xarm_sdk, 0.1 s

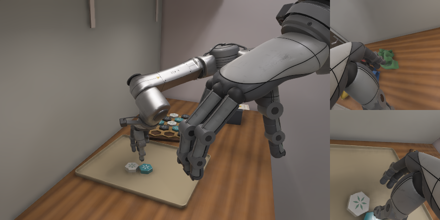R 605 -528 51, -1 0 -100, 1 -100 0, 46, tips 13 19 135, 25 82 136, 7 82 135, -10 44 72. L 613 5 351, 0 0 -100, -100 0 0, 104, tips 9 10 133, 25 -112 135, 6 -113 135, -11 -113 131. Base. Camera 793 254 514, -31 -88 -36, -95 32 4
right.set_servo_cartesian([605.3, -528.0, 51.2, -179.8, 0.6, 0.6])
right.set_gripper_position(380)
right.move_thumb(13.4, 19.5, 134.6)
right.move_index(25.5, 81.9, 135.7)
right.move_middle(6.5, 82.2, 135.3)
right.move_ring(-10.5, 43.7, 71.8)
left.set_servo_cartesian([613.4, 4.9, 350.7, 179.9, 0.1, -90.0])
left.set_gripper_position(850)
left.move_thumb(8.8, 9.9, 133.1)
left.move_index(24.9, -112.4, 134.9)
left.move_middle(6.5, -112.6, 135.3)
left.move_ring(-11.3, -113.2, 131.3)
base.move(0.0, 0.0, 0.0)

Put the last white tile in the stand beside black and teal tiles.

right.set_servo_cartesian([623.4, -512.6, 49.7, -179.9, -0.1, -0.4])
right.set_gripper_position(381)
right.move_thumb(13.2, 19.3, 134.6)
right.move_index(25.5, 81.8, 135.6)
right.move_middle(6.5, 82.3, 135.3)
right.move_ring(-10.5, 43.7, 71.9)
left.set_servo_cartesian([613.3, 4.9, 350.7, 179.8, 0.1, -90.0])
base.move(0.1, 0.1, 0.0)
